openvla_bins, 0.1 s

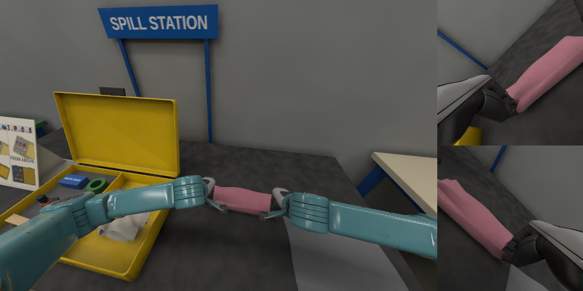R 194 230 506, 0 80 60, 19 -59 79, 0, tips 15 40 125, 22 52 126, 4 48 125. L -36 203 540, 0 80 60, -18 59 -78, 0, tips 13 -41 124, 21 -46 124, 6 -47 124. Base. Camera 529, 0 -80 -60

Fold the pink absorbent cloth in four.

128 132 128 128 128 128 0 128 128 128 128 128 128 128 128 128 127 133 127 128 128 128 0 128 128 128 128 128 128 128 128 128 128 128 128
